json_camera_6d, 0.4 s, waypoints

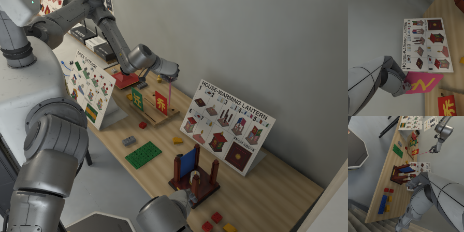R 46 288 725, 51 67 54, -17 -54 83, 104, tips 9 -10 133, 25 112 135, 7 113 135, -11 113 131. L -16 -172 1267, 5 24 97, -100 -5 6, 0, tips 17 -44 133, 18 -57 135, 7 -49 68, -11 -47 60. Base. Camera 1031, 1 -74 -67
{"right": {"position": [0.046, 0.288, 0.725], "rotation": [-0.843, 0.513, 0.163, -0.169, -0.539, 0.825], "gripper": 0.104, "thumb": [0.009, -0.010, 0.133], "index": [0.025, 0.112, 0.135], "middle": [0.007, 0.113, 0.135], "ring": [-0.011, 0.113, 0.131]}, "left": {"position": [-0.016, -0.172, 1.267], "rotation": [-0.062, 0.970, -0.234, -0.997, -0.049, 0.060], "gripper": 0.000, "thumb": [0.017, -0.044, 0.133], "index": [0.018, -0.057, 0.135], "middle": [0.007, -0.049, 0.068], "ring": [-0.011, -0.047, 0.060]}, "base": [0.000, 0.000, 0.000]}

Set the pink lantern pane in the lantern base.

{"right": {"position": [0.046, 0.288, 0.725], "rotation": [-0.843, 0.513, 0.162, -0.169, -0.538, 0.826], "gripper": 0.104, "thumb": [0.009, -0.010, 0.133], "index": [0.025, 0.112, 0.135], "middle": [0.007, 0.113, 0.135], "ring": [-0.011, 0.113, 0.131]}, "left": {"position": [0.047, -0.149, 1.228], "rotation": [-0.426, 0.889, -0.167, -0.855, -0.335, 0.396], "gripper": 0.000, "thumb": [0.022, -0.080, 0.113], "index": [0.026, -0.020, 0.112], "middle": [0.007, -0.049, 0.068], "ring": [-0.011, -0.047, 0.060]}, "base": [0.000, 0.000, 0.000]}
